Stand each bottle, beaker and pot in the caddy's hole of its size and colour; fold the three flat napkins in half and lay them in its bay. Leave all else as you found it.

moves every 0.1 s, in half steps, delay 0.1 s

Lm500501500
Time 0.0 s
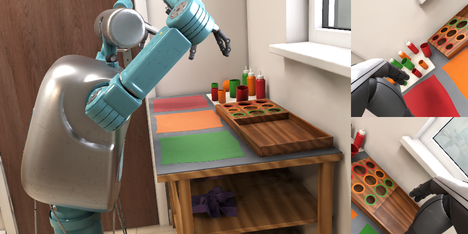C516 R525538569500600500598500520096t515488623i521606624m504606625e509508494 L473542663500600500402500480096t515512623i521394624m504394625e415553682

R500502496 L506502499t500494501i500506501m500506500
R501504490500496500500 L516508501500502500500t500489501i500511501m500512500
R502506478500492500500 L534516501500504500500t500488501i500512501m500512500
R503510466500490500500 L554522501500508500500t500487500i500512500m500512500
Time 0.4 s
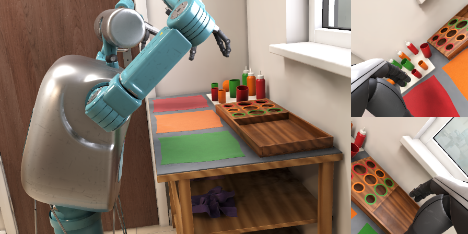C516 R525539567500600500597500523096t515488623i521606624m504606625e509509491 L477544663500600500402500481082t515502624i521405626m504404625e416553683

R502514456500488500500 L568528502500510500500t500488500i500511500m500512500
R504516451500486500500 L574532501500510500500t500499500i500499500m500501500
R504516451500484500500 L574532501500508498500t500489500i500506500m500504500
R504514453500484502500 L576532501500508498500t500497500i500503500m500503500
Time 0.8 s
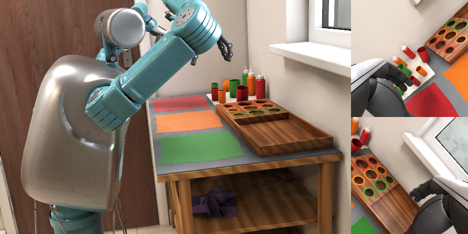C516 R525542557500600500595499533096t515488623i521606624m504606625e512513479 L492550664499600500401499488067t515493625i521412626m504412625e417549682

R502516454500486502500 L577532503500510498500t500496500i500503500m500505500
R504516451498486500500 L577532503500510498500t500498500i500501500m500501500
R504516451498486500500e495522442 L574532501500510498500t501485498i500509499m500504499
R504514451500486500500 L574532501500510498500t499500500i500502500m500502500
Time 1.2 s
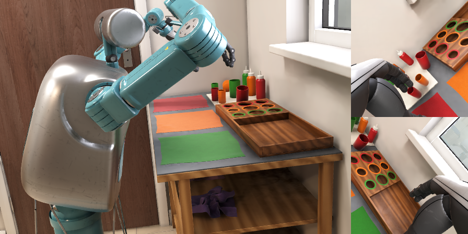C516 R526546546500600500590500544096t515488623i521606624m504606625e512519467 L510558664499600500400499496048t516482624i521420625m504417625e422540681

R502514454500484500500 L576532501500510498500t500496500i500504500m500504500
R502516454500484500500 L577532503500510498500t499508500i500497500m500500501
R504516451500486502500 L577534503500510498500t500505500m500499500
R504516451500486502500 L575536503500508498500
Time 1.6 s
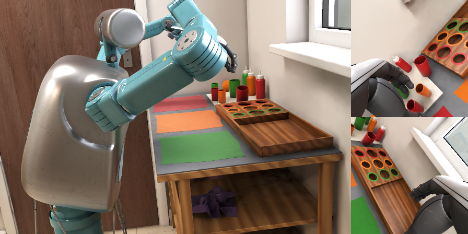C516 R527549537500600500585500552096t515488623i521606624m504606625e510525455 L524564665499600500400499503053t515487624i521419625m504418626e431532679

R504516451500486500500 L569542504500506498500
R504516453498486500500 L561550507
R504514453498486500500 L555556507500502498500
R502514454500486500500 L553558509
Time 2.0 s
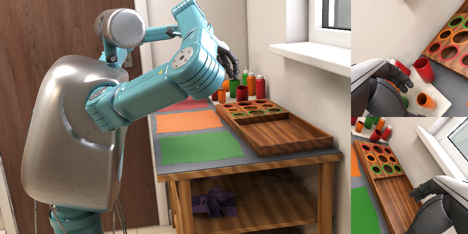C516 R527552527500600500579500561096t515488623i521606624m504606625e507532445 L537575666499600500400499506056t515489624i521418625m504418625e442529677

R503512462500488500500 L541548508
R502508476500492502500 L527532506
R501504488 L514516503
R500500496500498500500 L506506501
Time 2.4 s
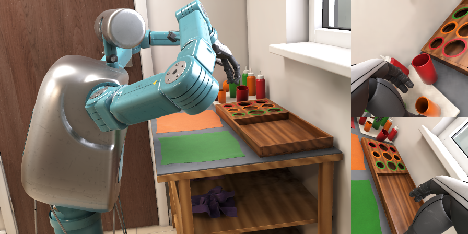C516 R528554521500600500575500566096t515488623i521606624m504606625e503537439 L544582667500600500400500506056t515489624i521418625m504418625e448530675

R500500498
R500500500
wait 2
L500504500
L500510500
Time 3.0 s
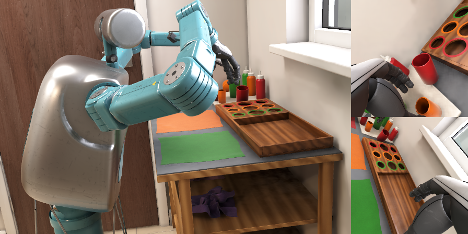C516 R528554521500600500575500567096t515488623i521606624m504606625e503537439 L544582667500600500400500506056t515489624i521418625m504418625e448530675

L500520500e503516506
L500528500e501516506
L500534502
L500532502
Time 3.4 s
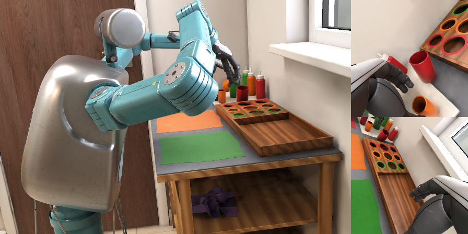C516 R528554521500600500575500566096t515488623i521606624m504606625e503537439 L544587667500600500400500506056t515489624i521418625m504418625e448533676

L500532500
L500530500
L500522500502500500500
L500514500
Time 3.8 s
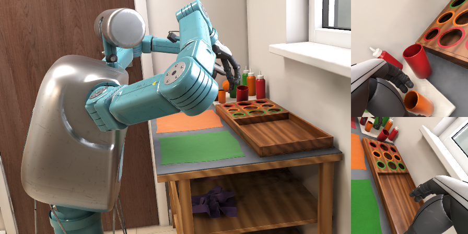C516 R528554521500600500575500566096t515488623i521606624m504606625e503537439 L544593667500600500400500506056t515489624i521418625m504418625e449534677

hold
hold
Lt500499500i500501500
Lt500494500i500505500m500505500
hold
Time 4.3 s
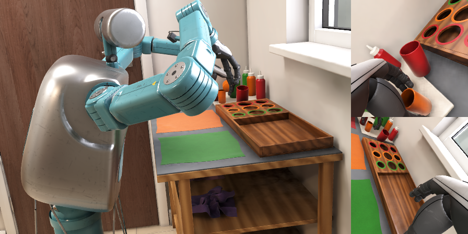C516 R528554521500600500575500566096t515488623i521606624m504606625e503537439 L544595667500600500400500506055t515488624i521419625m504418625e449535677

Li500505500m500505500
Lt500496500i500505500m500505500
Lt500496500i500505500m500505500
Li500505500m500505500
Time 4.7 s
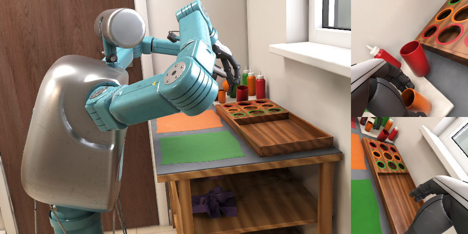C516 R528554521500600500575500566096t515488623i521606624m504606625e503537439 L544595667500600500400500506041t515481624i521426625m504425625e449535677

Lt500496500i500505500m500505500
Lt500496500i500505500m500505500
Lt500496500i500505500m500505500
Lt500496500i500505500m500505500
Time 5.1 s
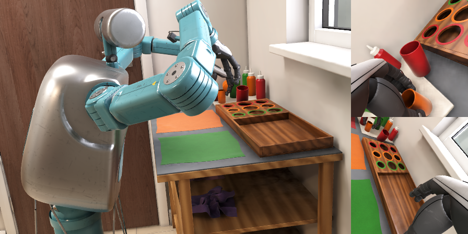C516 R528554521500600500575500566096t515488623i521606624m504606625e503537439 L544595667500600500400500506032t515478624i521431625m504431625e449535677

Lt499500500i500501500m500505500
Lt500498500i500501500m500501500
Lt500491498i500505499m500501499
Lt501485497i500508498m500502499
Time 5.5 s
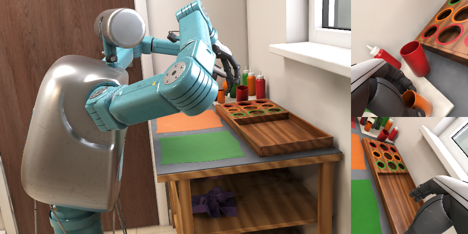C516 R528554521500600500575500566096t515488623i521606624m504606625e503537439 L544595667500600500400500506029t515477625i521433626m504433626e449535677

Lt501488497i500507498
Lt501488498i499508498m500505499
hold
Li499509498m500505498
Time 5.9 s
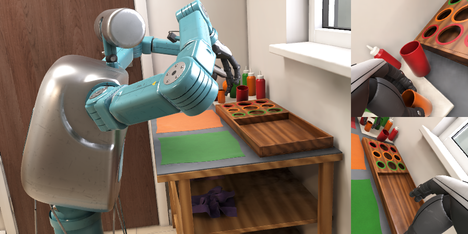C516 R528554521500600500575500566096t515488623i521606624m504606625e503537439 L544595667500600501400500506027t515476624i521434625m504433626e449535677

Lt501487497
hold
Lt501486497
L500498500
L500490500i500509497m500505498
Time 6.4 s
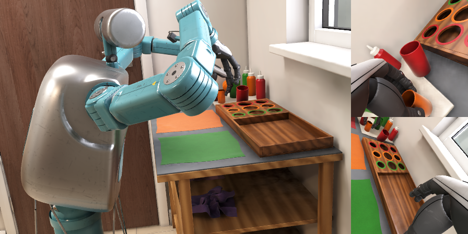C516 R528554521500600500575500566096t515488623i521606624m504606625e503537439 L544594667500600500400500506027t515476625i521434626m504433625e449535677

L500474500t501485496
L500452498
L499438494
L500442482500502500500t501485496i499510497
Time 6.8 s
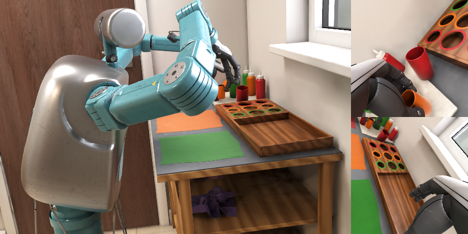C516 R528554521500600500575500566096t515488623i521606624m504606625e503537439 L544586667500600501400500506026t515475624i521434625m504433625e448532676

L503454468500506500500m501506498
L503472447500510500500t501484496
L504488433500512500500
L505496425500512500500
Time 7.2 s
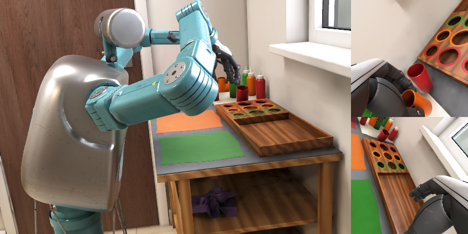C516 R528554521500600500575500566096t515488623i521606624m504606625e503537439 L544579657500600501401500512027t515475624i521434625m504434625e450528674

L507498421498512500500
L507500419498514500500
L505500421500514500500
L505500421500514500500
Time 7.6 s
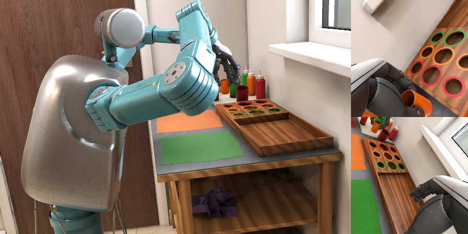C516 R528554521500600500575500566096t515488623i521606624m504606625e503537439 L546579640500600500402500522027t515475624i521434625m504434625e454524670

L505498421498514500500
L505500421498514500500
L505500421500514500500
L505500421500514500500
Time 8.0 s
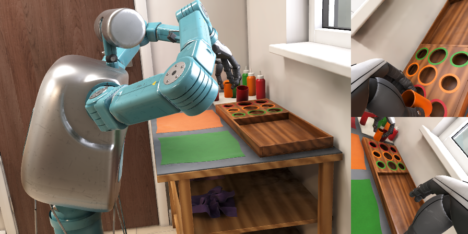C516 R528554521500600500575500566096t515488623i521606624m504606625e503537439 L547579623500600500405500532027t515475624i521434625m504434625e461520665

L506504427498512500500
L505516441498510500500e529510487
L502526458500508500500e526520496
L502528476e520516496
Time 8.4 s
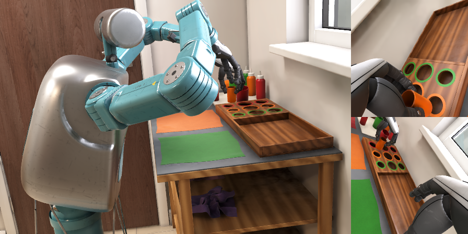C516 R528554521500600500575500566096t515488623i521606624m504606625e503537439 L548583610500600500408500539027t515475624i521434625m504434625e467521661

L501520488
L500510496498500498500
L500504500
hold
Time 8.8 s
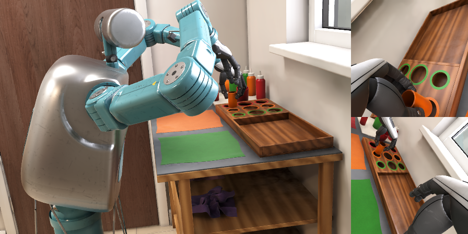C516 R528554521500600500575500566096t515488623i521606624m504606625e503537439 L548585609500600499408501540027t515475624i521434625m504434625e468522661

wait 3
L500502500
L500506500
L500510500e506510501
L500510500e505514506
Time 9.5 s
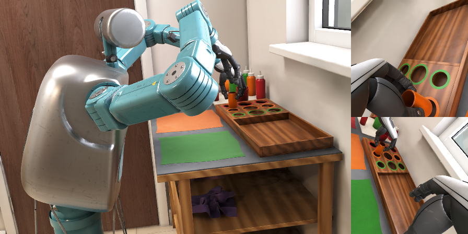C516 R528554521500600500575500566096t515488623i521606624m504606625e503537439 L548586609500600499408501540027t515475624i521434625m504434625e469523661

L500512500e505518508
L500512500e506514503
L500512500e504508502
L500510500
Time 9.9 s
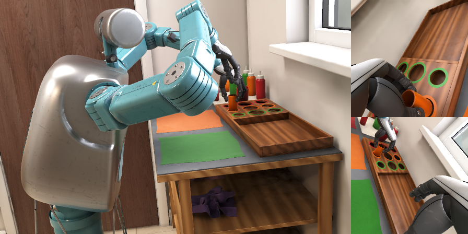C516 R528554521500600500575500566096t515488623i521606624m504606625e503537439 L548588609500600499408500540027t515475624i521434625m504434625e469525662

L500512500
L500514502
L500512500
L500510500
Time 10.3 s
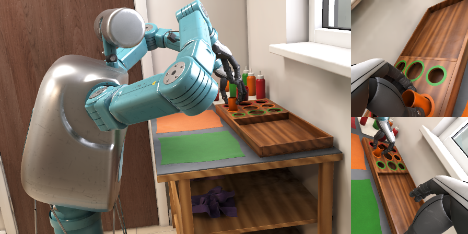C516 R528554521500600500575500566096t515488623i521606624m504606625e503537439 L548591609500600499408501539027t515475624i521434625m504434625e470526662

L500510500
L500512500
L500512500
L500512500
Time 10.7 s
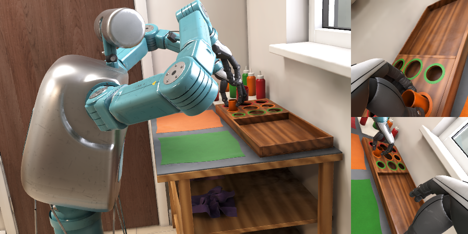C516 R528554521500600500575500566096t515488623i521606624m504606625e503537439 L548593609500600499408501539027t515475624i521434625m504434625e470527662

L500512500
L500512500
L500510500
L500500500
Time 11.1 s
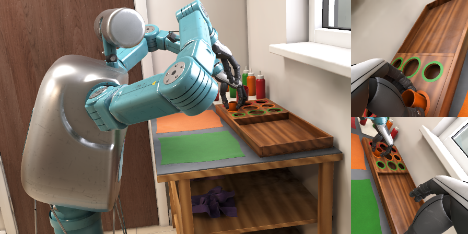C516 R528554521500600500575500566096t515488623i521606624m504606625e503537439 L548595609501600499408501539026t515475624i521434625m504434625e471527662

hold
hold
hold
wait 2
Lt501486497i500508498m500505499
